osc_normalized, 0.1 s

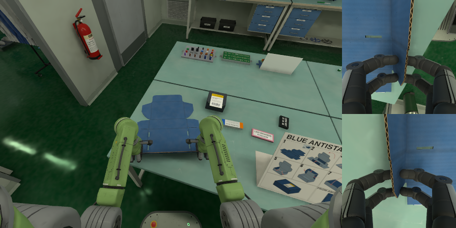R 435 -159 864, 1 0 -100, 100 3 1, 1, tips 18 -8 130, 18 9 130, -18 8 130, -18 -9 130. L 423 175 864, 0 0 -100, -100 -3 0, 2, tips 18 9 129, 18 -8 130, -18 -8 130, -18 9 129. Base. Head 0 52. Camera 107 0 1606, 62 0 -79, 0 -100 0

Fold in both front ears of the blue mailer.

[0.000, 0.000, 0.000, 0.000, 0.000, 0.000, 1.00, 0.000, 0.017, -0.014, 0.000, -0.023, -0.026, 0.000, -0.023, -0.027, 0.000, 0.019, -0.021, 0.000, 0.000, 0.000, 0.000, 0.000, 0.000, 0.99, 0.000, -0.012, -0.010, 0.000, 0.019, -0.022, 0.000, 0.021, -0.023, 0.000, -0.017, -0.016, 0.000, 0.000, 0.000, 0.000, 0.000]
